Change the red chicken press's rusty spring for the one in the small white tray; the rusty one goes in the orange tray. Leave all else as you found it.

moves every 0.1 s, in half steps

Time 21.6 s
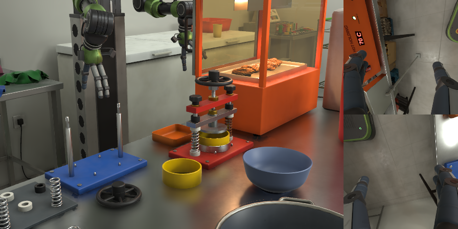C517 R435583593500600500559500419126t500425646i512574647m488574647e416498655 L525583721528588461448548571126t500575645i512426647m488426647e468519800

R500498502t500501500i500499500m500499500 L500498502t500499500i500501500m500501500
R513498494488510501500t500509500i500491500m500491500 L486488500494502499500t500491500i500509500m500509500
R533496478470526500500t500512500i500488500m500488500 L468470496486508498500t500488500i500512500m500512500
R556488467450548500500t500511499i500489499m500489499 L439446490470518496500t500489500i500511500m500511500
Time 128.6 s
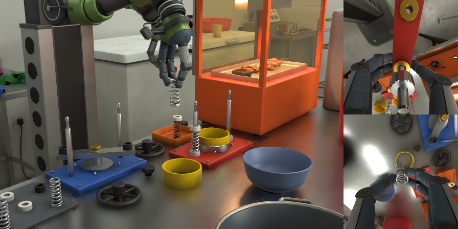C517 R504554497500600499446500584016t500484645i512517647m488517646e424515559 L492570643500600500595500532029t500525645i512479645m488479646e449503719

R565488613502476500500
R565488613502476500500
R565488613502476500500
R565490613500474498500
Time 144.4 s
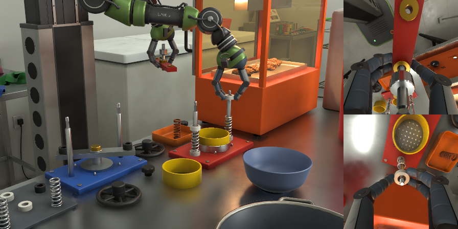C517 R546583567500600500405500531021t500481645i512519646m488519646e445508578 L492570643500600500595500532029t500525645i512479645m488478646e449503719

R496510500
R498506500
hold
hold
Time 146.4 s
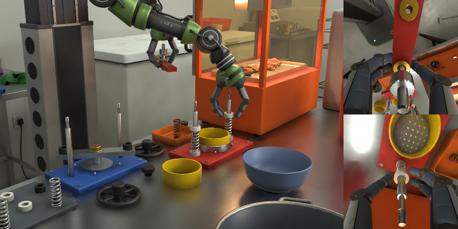C517 R546597567500600500405500531036t500473645i512526646m488526646e451503578 L492570643500600500595500532029t500525645i512479645m488478646e449503719

Rt500495500
hold
Rt500499500i500501501
Ri500501501
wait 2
R498472500
R498444500
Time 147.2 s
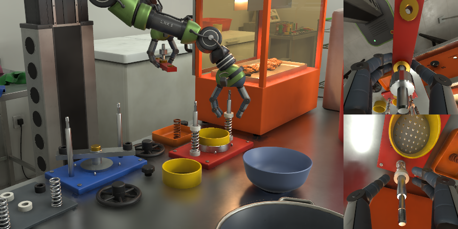C517 R546596567500600500405500531043t500469645i512530647m488530646e450504578 L492570643500600500595500532029t500525645i512479645m488478646e449503719

R498414500
R494402501t500499500i500501500m500501500
R494400499
R489408495504504500500t500499500
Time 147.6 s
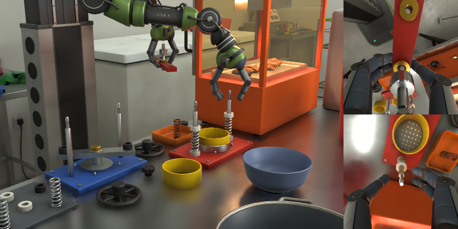C517 R546580567501600500405501531044t500469645i512530647m488530646e444508578 L492570643500600500595500532029t500525645i512479645m488478646e449503719

R462426477510514499500
R432442460516524498500
R394458443516532498500
R369466434516536498500
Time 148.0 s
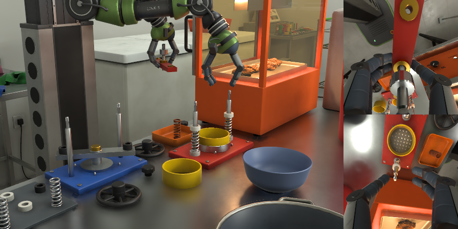C517 R537569562502600507409499542045t500468645i512531647m488531646e433514576 L492570644500600500595500532029t500525645i512479645m488478646e449503719

R353472432512536499500
R347478435510536503500
R346484439507536505500
R348488439507536505500
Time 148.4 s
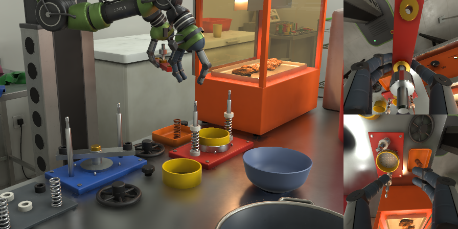C517 R511565550504599513421495561045t500468645i512531647m488531646e412521576 L492570643500600500595500532029t500525645i512479645m488478646e449503719

R348494439505536505500
R346498439503536506500
R346506439501538508500
R346512439501538508500
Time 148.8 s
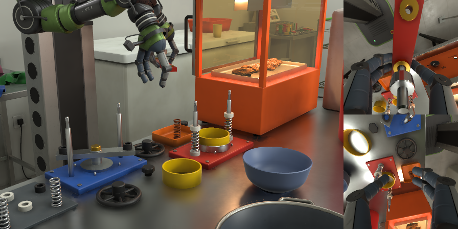C517 R489564541505599515433492574045t500468645i512531647m488531646e394523581 L492570643500600500595500532029t500525645i512479645m488478646e449503719

R350524437499540508500
R355538434497540510500
R368558429493542509500
R384578427489544511500
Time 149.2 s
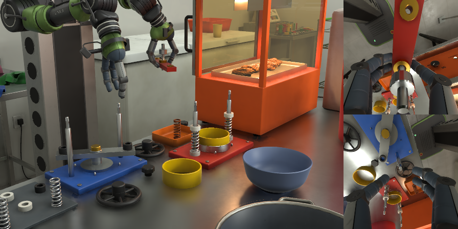C517 R460569529504599514456490589045t500468645i512531647m488531646e383522589 L492570643500600500595500532029t500525645i512479645m488478646e449503719

R414604429485542510500
R443622437483538510500
R474616452483530508500 Lt500464482m500527488
R494596469483522506500
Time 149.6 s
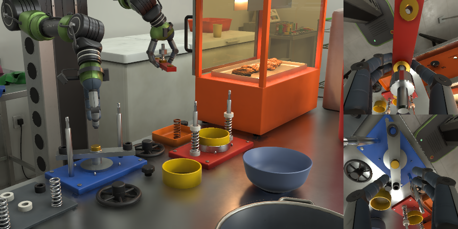C517 R449585519502600506477494597045t500468645i512531647m488531646e382522592 L492570643500600500595500532029t500525645i512479645m488478646e449503719

R504558482
R503528494
hold
R498502502498500500500
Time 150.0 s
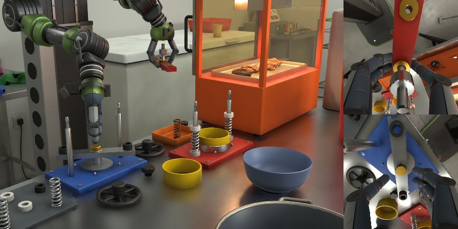C517 R449595515500600500484500599045t500468645i512531647m488531646e384522590 L492570643500600500595500532029t500525645i512478646m488478646e449503719

hold
hold
R500516500
R500532500
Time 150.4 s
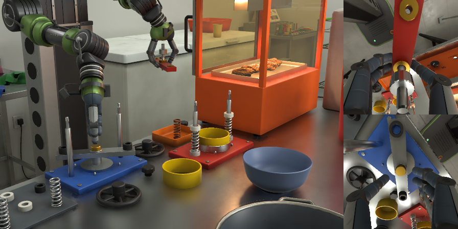C517 R449596515500600499484501599045t500468645i512531647m488531646e384522590 L492570643500600500595500532029t500525645i512478646m488478646e449503719

R500548500
R498552500500502500500
R498550500
R498542500
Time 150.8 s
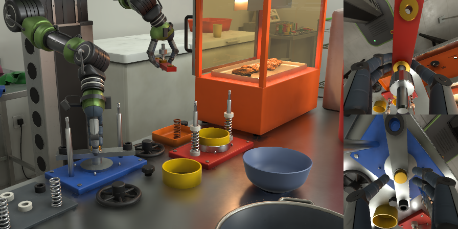C517 R449603515500600499484500599045t500468645i512531647m488531646e386522588 L492570643500600500595500532029t500525645i512478646m488478646e449503719

R500528500
hold
hold
Rt500504500i500495500m500496500
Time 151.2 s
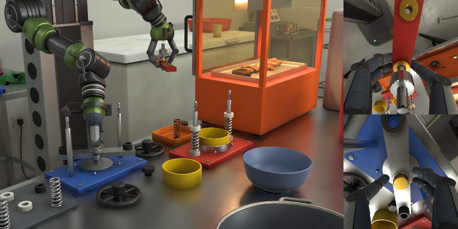C517 R449608515500600499485501599045t500468645i512531647m488531646e386522587 L492570643500600500595500532029t500525645i512478646m488478646e449503719

Rt500505500
Rt500505500i500494500m500496500
Rt500505500i500494500m500496500
Rt500505500i500494500m500496500
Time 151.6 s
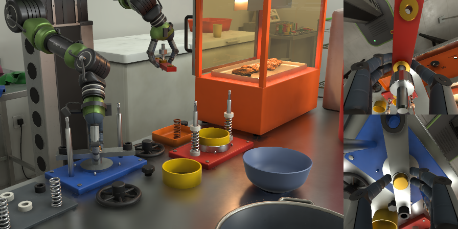C517 R449608515500600499485501599033t500475645i512524647m488526646e386522587 L492570643500600500595500532029t500525645i512478646m488478646e449503719

Rt500505500i500494500m500496500
Rt500499500i500500499m500496500
Rt500501500i500497499m500499500
Rt500511496i500490497m500493498
R498500500t500522492i500482495m500486496
Rt500527488i500478492m500481493
Ri500478492
Rm500481493
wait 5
R500498502
hold
hold
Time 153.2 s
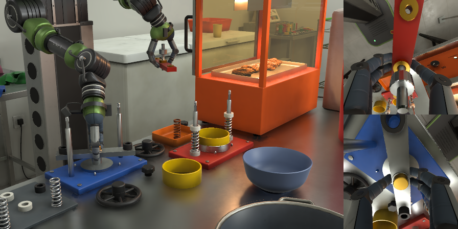C517 R449608515499600500485500599028t500478645i512522647m488522646e387522587 L492570643500600500595500532029t500525645i512478646m488478646e449503719

hold
R496480500
R492458499500498500500
R483426494500494500500
R477400491500492498500
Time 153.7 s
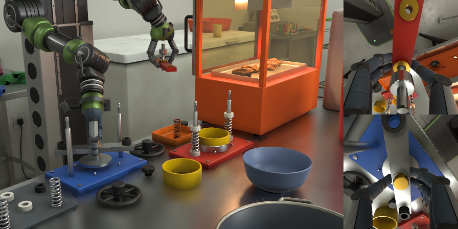C517 R448603515499600500483500599028t500478645i512522647m488523646e385522589 L492570643500600500595500532029t500525645i512478646m488478646e449503719

R477374491498490500500
R486362496498486500500
R509360505500484500500
R535368514500482500500
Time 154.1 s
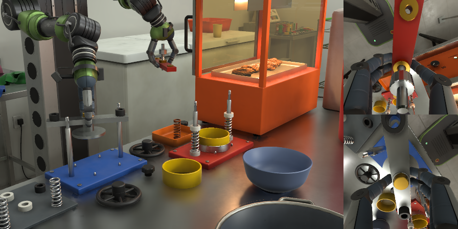C517 R445584514500600499477501597028t500478645i512522647m488523646e381521593 L492570643500600500595500532029t500525645i512478646m488478646e449503719

R564382524502480500500
R583398530500478500500
R600416536502478500500
R612432544500480500500
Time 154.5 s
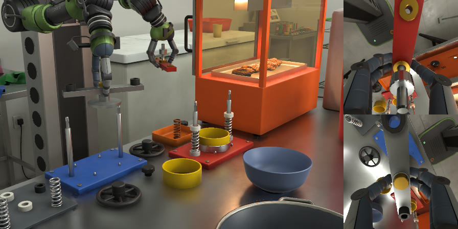C517 R458563519500600499464501593028t500478645i512522647m488523646e385522588 L492570643500600500595500532029t500525645i512478646m488478646e449503719

R619448549502480500500
R623460551500480498500
R623472551500480498500
R625480552500480498500
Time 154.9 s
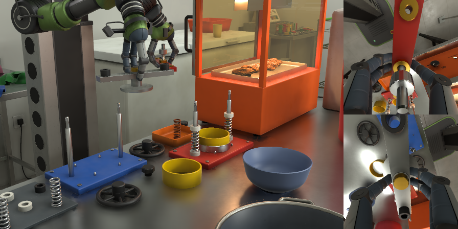C517 R480556527500600499453501588028t500478645i512522647m488523646e396523580 L492570643500600500595500532029t500525645i512478646m488478646e449503719

R624488553502480500500
R624496553502480500500
R622504555500480498500
R622512557500480498500
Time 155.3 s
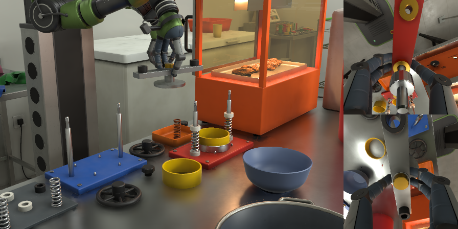C517 R499556535499600500444500583028t500478645i512522647m488523646e412521575 L492570643500600500595500532029t500525645i512478646m488478646e449503719

R618520557500478498500
R614530556500478498500
R604546555500478498500
R590558551500478498500
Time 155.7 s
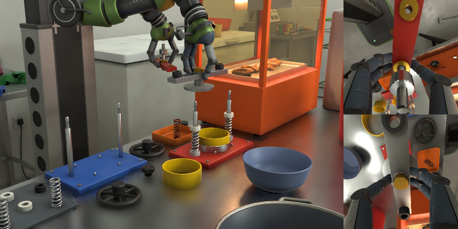C517 R522562546499600499433500574028t500478645i512522647m488523646e426517575 L492570643500600500595500532029t500525645i512478646m488478646e449503719

R562560540500480498500
R533554526500484498500
R511534511500490498500
hold
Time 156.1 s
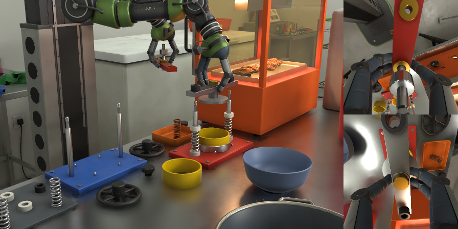C517 R531573552499600499425500567028t500478645i512522647m488523646e433514576 L492570643500600500595500532029t500525645i512478646m488478646e449503719

hold
hold
R496496500
hold
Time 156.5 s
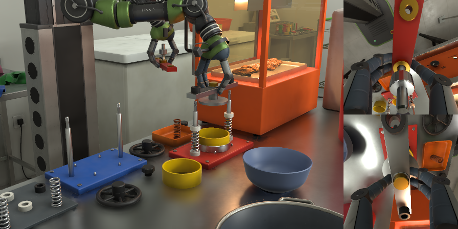C517 R531573552500600499425500566028t500478645i512522647m488523646e432514576 L492570643500600500595500532029t500525645i512478646m488478646e449503719

R496500498
R496502498
R496506498502500498500t500524490i500477491m500480492
R496506498
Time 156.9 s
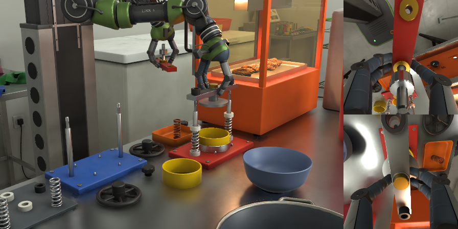C517 R531574552500600500425500566028t500478645i512522647m488523646e432514576 L492570643500600500595500532029t500525645i512478646m488478646e449503719

R496506500
R496506500
R496506500
R498508500
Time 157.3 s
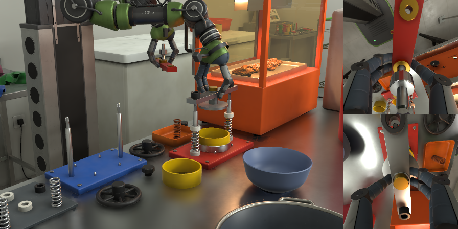C517 R531576552500600500425500566028t500478645i512522647m488522646e432514575 L492570643500600500595500532029t500525645i512478646m488478646e449503719

R498508500
R496508500
R496506500
R496506500
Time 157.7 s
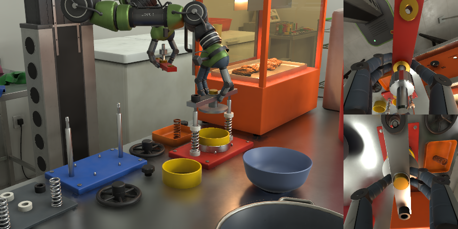C517 R531579552500600500425500566028t500478645i512522647m488522646e433514575 L492570643500600500595500532029t500525645i512478646m488478646e449503719

R496506500
R498506502
R498506502
R498506502
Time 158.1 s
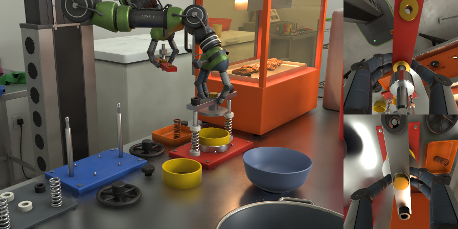C517 R531581552500600500425500566028t500478645i512522647m488522646e433514575 L492570643500600500595500532029t500525645i512478646m488478646e449503719

R496508500
R496508500
R496508500
R496506500
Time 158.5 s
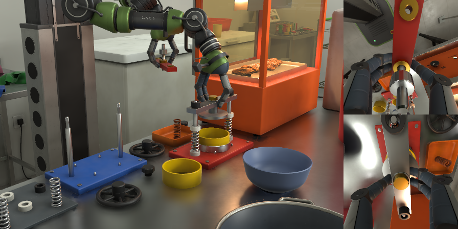C517 R531583552500600500425500566028t500478645i512522647m488522646e433514575 L492570643500600500595500532029t500525645i512478646m488478646e449503719

hold
hold
hold
R498504502
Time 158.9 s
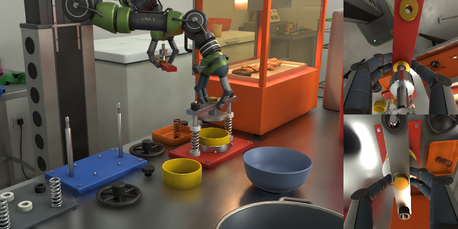C517 R531585552500600500425500566028t500478645i512522647m488522646e433514575 L492570643500600500595500532029t500525645i512478646m488478646e449503719

R498516502
R498524502
R496526500
R496524500498498500500
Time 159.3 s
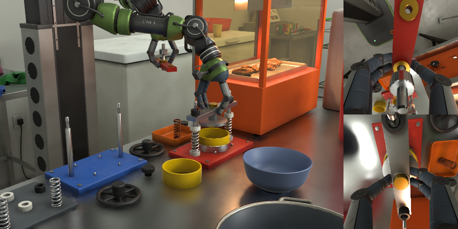C517 R531590552500600500425500566028t500478645i512522647m488522646e434513575 L492570643500600500595500532029t500525645i512478646m488478646e449503719

R496520500
R498516502
R498516500500500500500t500518493i500483494m500485494
Rt500506498i500494498m500495498
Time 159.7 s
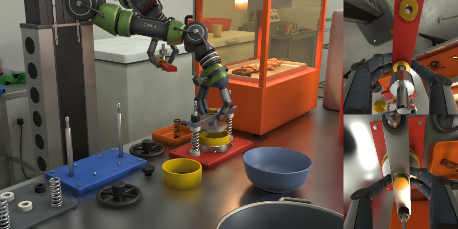C517 R531594552500600500425500566028t500477645i512523647m488523646e436513575 L492570643500600500595500532029t500525645i512478646m488478646e449503719

R496502500t500499500i500501500m500501500
Rt500498500i500502500m500502500
Rt500497500i500503500m500503500
Rt500497500i500504500m500504500
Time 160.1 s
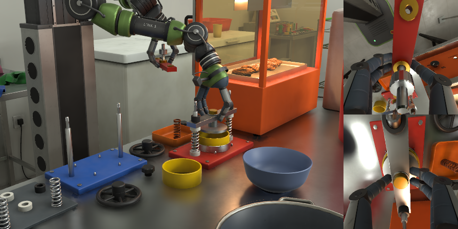C517 R531593552500600500425500566034t500474645i512525647m488525646e436512575 L492570644500600500595500532029t500525645i512478646m488478646e449503719

Rt500494500i500506500m500505500
hold
Rm500503500
hold
Rt500499501
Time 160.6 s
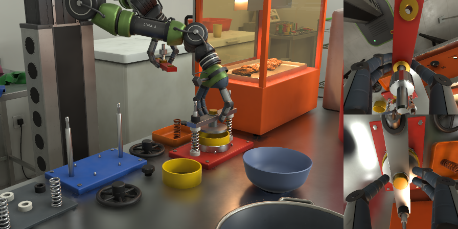C517 R531594552500600500425500566046t500468646i512531647m488531646e436512575 L492570643500600500595500532029t500525645i512478646m488478646e449503719

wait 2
R498470500 L496494479500504500500
R498440500500504498500t500503500i500497500m500497501 L495494455500508500500
R497414496498526486500t500506499i500495499m500497500 L495490425500514500500
R491408489495554473500t500503499i500497499m500498500 L493488406500520500500
